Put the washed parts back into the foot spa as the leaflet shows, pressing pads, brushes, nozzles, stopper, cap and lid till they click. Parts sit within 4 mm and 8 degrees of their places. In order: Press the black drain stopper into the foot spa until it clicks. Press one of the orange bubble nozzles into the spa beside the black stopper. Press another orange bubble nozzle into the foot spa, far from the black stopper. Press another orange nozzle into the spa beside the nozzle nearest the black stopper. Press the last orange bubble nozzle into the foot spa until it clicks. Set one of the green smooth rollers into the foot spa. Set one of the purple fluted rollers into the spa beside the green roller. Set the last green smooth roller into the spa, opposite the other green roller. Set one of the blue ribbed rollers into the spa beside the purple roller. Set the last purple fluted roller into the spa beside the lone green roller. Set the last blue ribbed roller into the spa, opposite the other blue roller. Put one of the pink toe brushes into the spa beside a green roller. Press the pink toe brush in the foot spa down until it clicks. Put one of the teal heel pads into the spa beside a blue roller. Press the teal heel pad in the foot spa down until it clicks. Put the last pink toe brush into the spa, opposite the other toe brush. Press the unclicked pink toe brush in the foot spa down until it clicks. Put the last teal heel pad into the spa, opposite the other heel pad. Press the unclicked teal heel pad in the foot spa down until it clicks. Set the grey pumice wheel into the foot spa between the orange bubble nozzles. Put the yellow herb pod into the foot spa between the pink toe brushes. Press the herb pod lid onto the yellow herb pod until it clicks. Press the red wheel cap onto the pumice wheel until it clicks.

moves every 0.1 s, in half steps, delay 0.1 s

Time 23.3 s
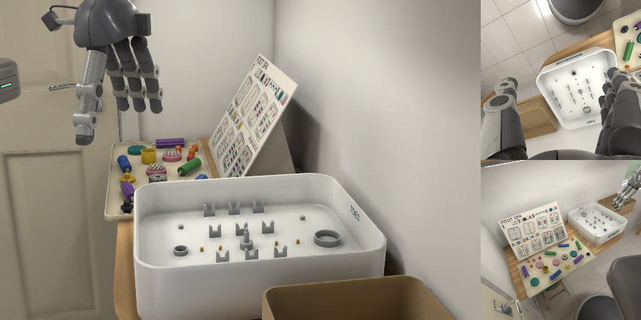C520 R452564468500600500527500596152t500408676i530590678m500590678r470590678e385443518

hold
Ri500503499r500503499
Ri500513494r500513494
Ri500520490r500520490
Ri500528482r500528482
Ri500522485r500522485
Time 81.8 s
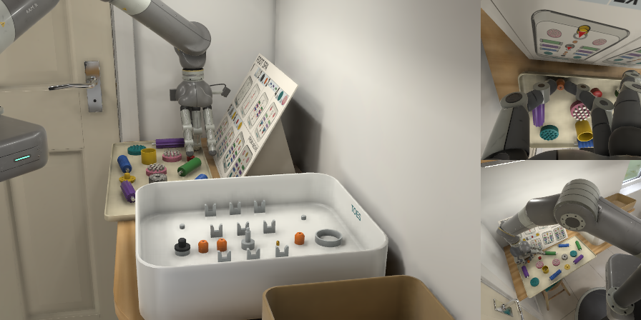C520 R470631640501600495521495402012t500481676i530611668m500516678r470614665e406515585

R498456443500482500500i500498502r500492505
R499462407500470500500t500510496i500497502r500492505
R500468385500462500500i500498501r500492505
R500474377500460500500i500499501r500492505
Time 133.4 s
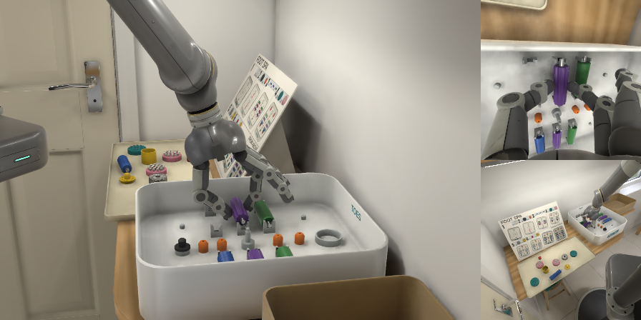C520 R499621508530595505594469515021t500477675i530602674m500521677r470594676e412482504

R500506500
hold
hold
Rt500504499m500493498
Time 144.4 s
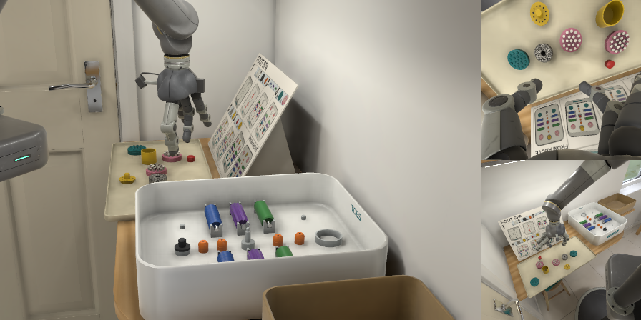C520 R464613589500600501522499597067t500454676i530624657m500544678r470622660e414482525

R469526616499458498500
R472524610502460499500r500502498
R475522596502464499500
R480524571502474499500
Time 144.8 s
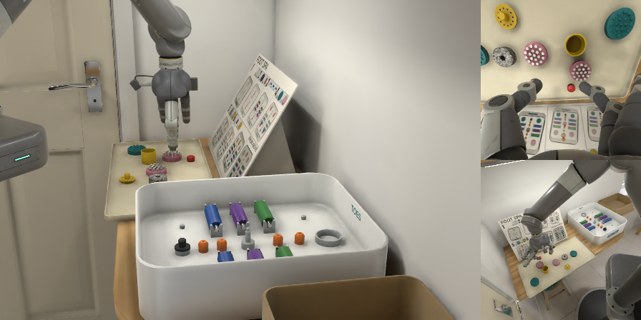C520 R457619614500600499491501600067t500454676i530624657m500544678r470623659e421492541

R486524548502482499500r500503497
R493514522
R499504506
hold
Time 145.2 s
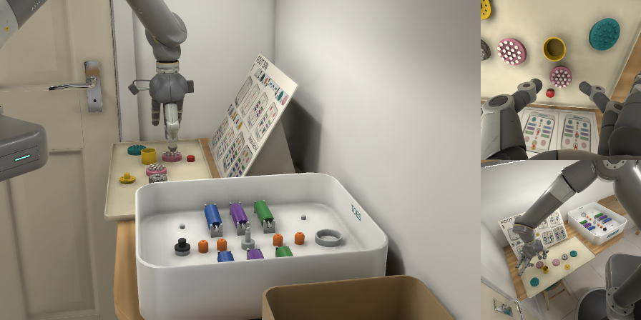C520 R455623624500600500480500598067t500454676i530624657m500544678r470622659e423497548

hold
R500518500t500504500m500496500r500502498
R500536500t500505500m500495500
R500540500t500505500m500495500
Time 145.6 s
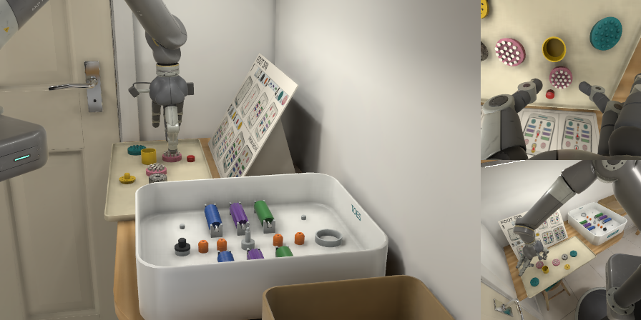C520 R455627623500600500480500598063t500456676i530624657m500542678r470622660e425499549

R499532498t500505500m500495500
R497520499t500505500m500495500
R498512501t500506500m500495500
R500508500t500506500m500494500
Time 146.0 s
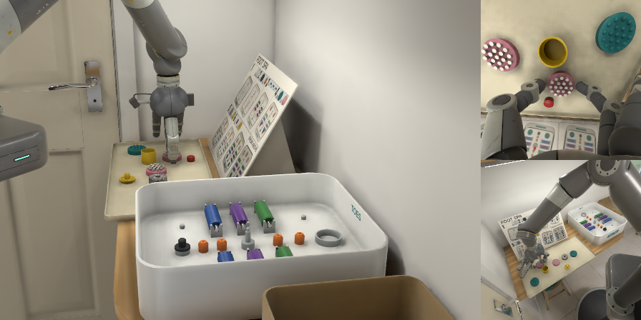C520 R455632623500600500480500598054t500460676i530624657m500537678r470621660e426502551

Rt500506500m500494500
Rt500501500m500499500
Rt500505499i500499501m500492498r500502498
Rt500509497i500495504m500485496r500498501
Rt500512497i500493506m500481495r500494505
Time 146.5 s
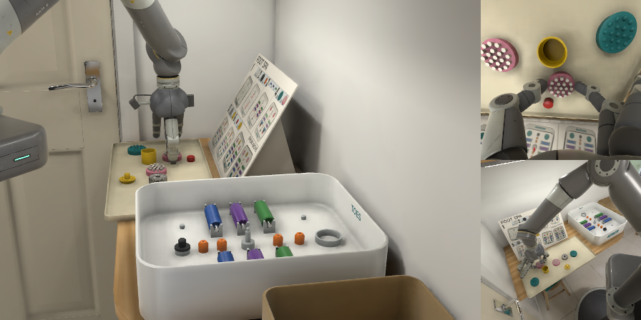C520 R455632623500600500480500598048t500463676i530624657m500535678r470621660e426502551

R500498500i500493506r500493506
R503480493501498502500t500512497i500492506m500481495r500494504
R507462481i500492506r500495504
R519456449500496500500i500492506r500495503
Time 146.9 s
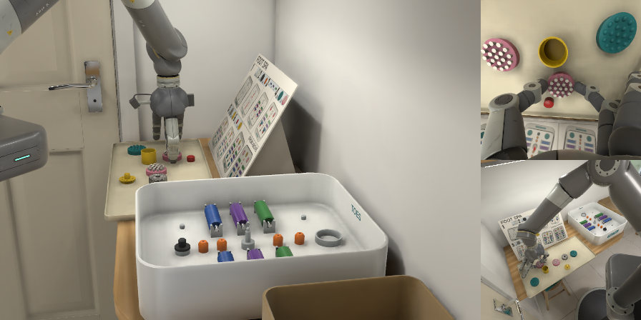C520 R455631623500600500479500598046t500464676i530617664m500534678r470612667e426501550

R532458414500492500500i500492505r500494504
R540464394498490501500
R542468386498490501500i500497502r500495503
R542470386498490501500i500495503r500497501
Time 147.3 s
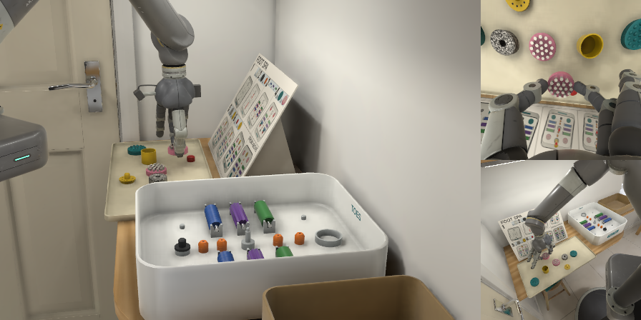C520 R461622606500600500474500597046t500464676i530606671m500533678r470606671e424493537

R542468383498490501500
R543468385497490499500i500497501r500498501
R543468385497490499500i500499500r500495502
R545468386497490499500i500498501
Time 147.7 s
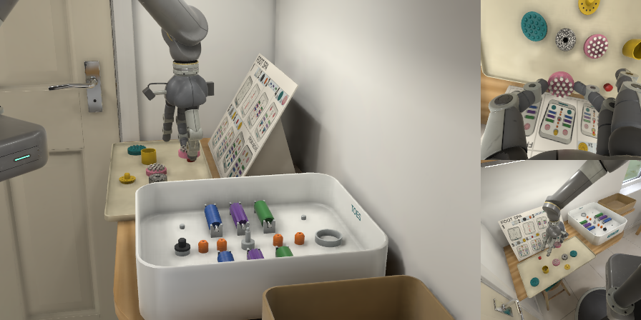C520 R471615580500600500466500594046t500464676i530602674m500533678r470603673e419486520

R545468386497490499500i500496502r500496502
R545470386496492501500r500496502
R546472385494492499500
R548474384496490498500i500498501
